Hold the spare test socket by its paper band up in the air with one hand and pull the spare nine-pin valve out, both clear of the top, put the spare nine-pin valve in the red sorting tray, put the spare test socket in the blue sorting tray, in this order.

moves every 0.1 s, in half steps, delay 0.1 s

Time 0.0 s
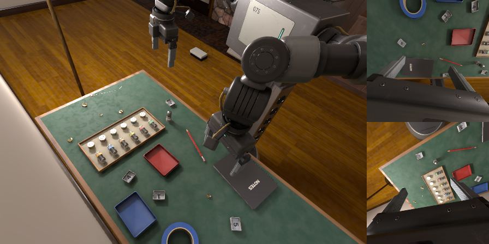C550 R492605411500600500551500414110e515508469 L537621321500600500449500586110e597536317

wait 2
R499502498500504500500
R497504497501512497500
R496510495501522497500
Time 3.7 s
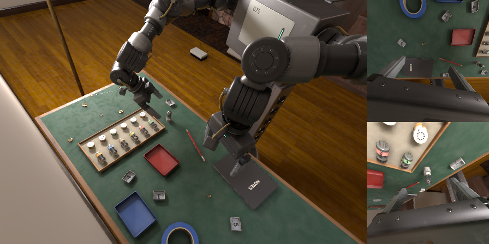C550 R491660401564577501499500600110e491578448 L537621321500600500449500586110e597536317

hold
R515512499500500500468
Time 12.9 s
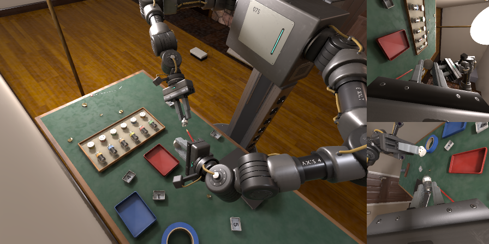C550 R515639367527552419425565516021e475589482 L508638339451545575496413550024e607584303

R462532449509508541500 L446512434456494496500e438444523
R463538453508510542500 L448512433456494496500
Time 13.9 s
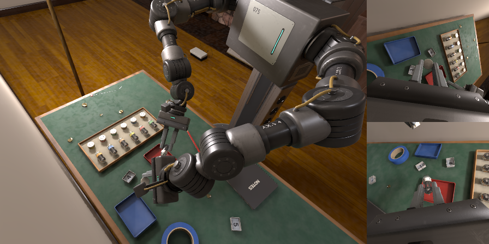C550 R499663347476564427405502532021e490589450 L485645308450584521486468594024e578568318

R496538495 L471518457457494497500e465500527
L474518460457494497500e465508527
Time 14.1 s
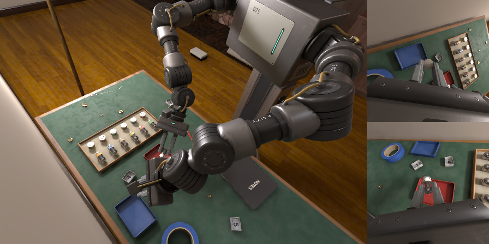C550 R499667347475564428406500533021e492591448 L482646303450586509484481597024e574567320

L478522465463494497500e470520523
L480524473474496498500e473524520
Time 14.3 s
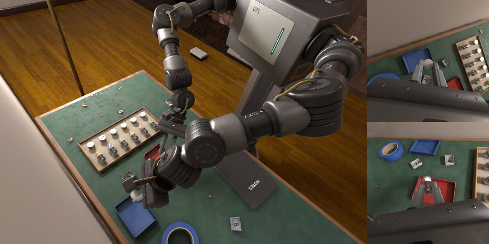C550 R499667347474564428406500533021e492592448 L480647301451587499483491598024e573568322

L488520483485498499500
L493508492
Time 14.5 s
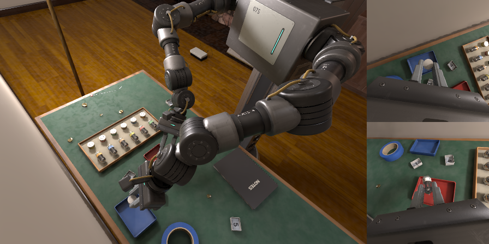C550 R498667347474564428406500533021e492591448 L478650298451587491481500598024e569571324

R500500500
hold
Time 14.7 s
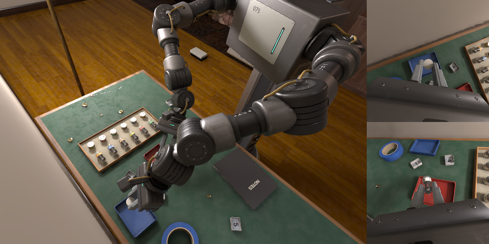C550 R498667347474564428406500533021e492591448 L478651297451587490481501598024e569571325

hold
R503516501
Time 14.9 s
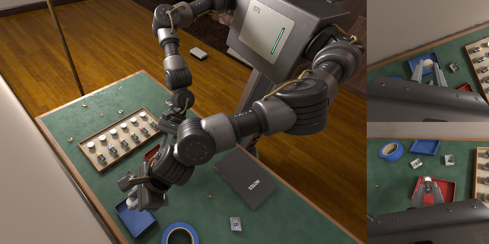C550 R499667347474564428406500533021e492591448 L478650297451587490481501598024e569571325

R506534500
R509546501
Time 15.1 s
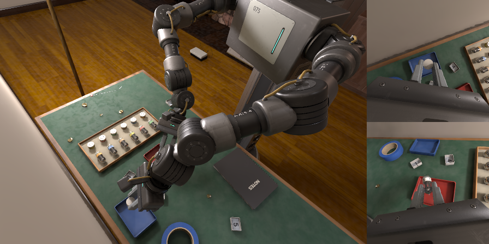C550 R499669347475564428406500533021e492592448 L478650297451587490481500598024e569571325

R506542500
R504532501498498501500
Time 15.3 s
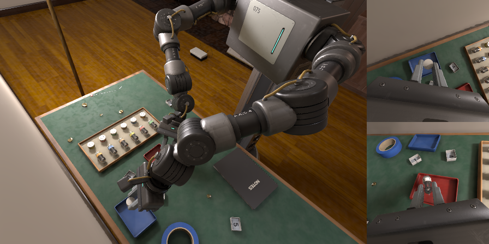C550 R499673347474564428406500533021e493595448 L478650297451587490481500598024e569571325

R503522501
hold
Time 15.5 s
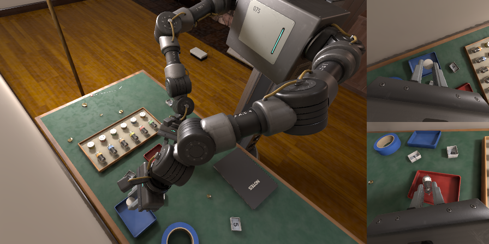C550 R500677347475564427405500532021e494598448 L478650297451587490481500598024e569571325

R499504503500500500515
R500500500
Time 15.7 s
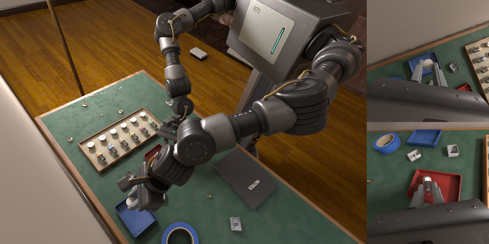C550 R500677347475564427405500532021e494599448 L478650297451587490481500598024e569571325

hold
hold
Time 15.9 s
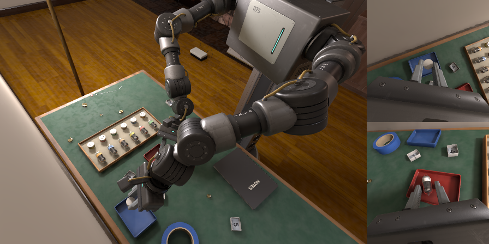C550 R500677347475564427405500532036e494599448 L478650297451587490481500598024e569571325

hold
hold
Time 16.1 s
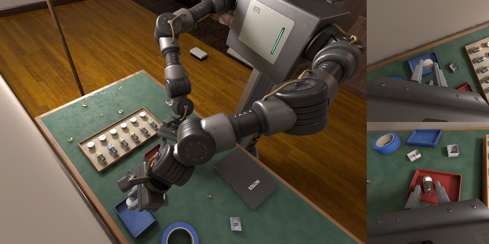C550 R500677347475564427405500532036e494599448 L478650297451587490481500598024e569571325

hold
R503480509 L501522502
R506458519500500500516 L501544502
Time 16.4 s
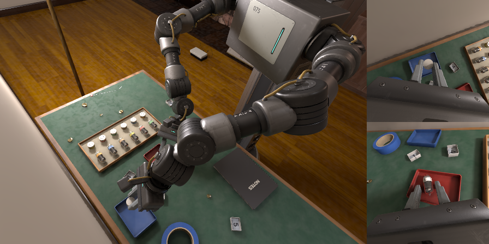C550 R500677347475564427405500532036e494598448 L478650297451587490481500598024e569572325

R510430530 L501570502
R512416536500500500536 L500578500
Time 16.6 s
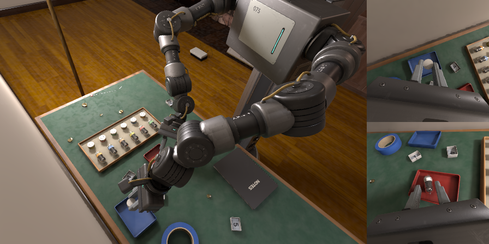C550 R500674348475564427405500533036e493596449 L478654298451587491481500598024e569574325

R513408540 L501584502
R513410540500500500525e473430526 L501576502501500502500
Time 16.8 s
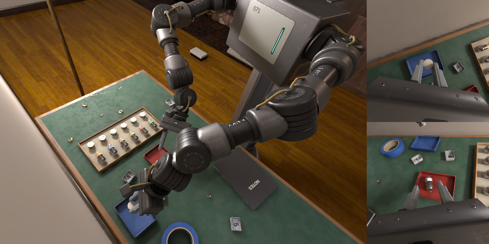C550 R501666352475564427405500532053e490591452 L478661298451587491481500598024e568579326

R511424534 L501566502
R509440527 L502552499
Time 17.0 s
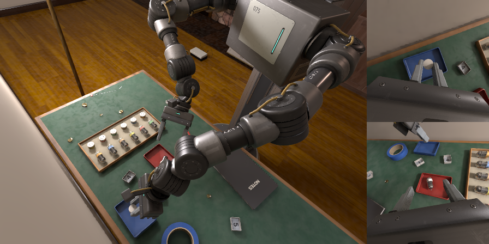C550 R503656356475563427405500532078e486582455 L478670298451587491481500598024e566588327

R505466515 L500538500
L500526500
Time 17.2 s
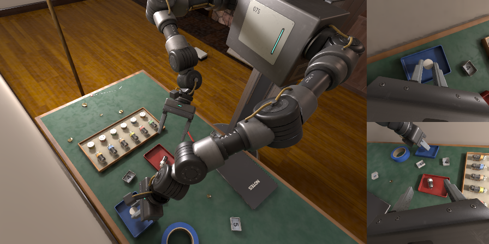C550 R504652358475563427405500532078e485580456 L478674298451587491481499598024e566590328

R500498500
L500504500500500500516
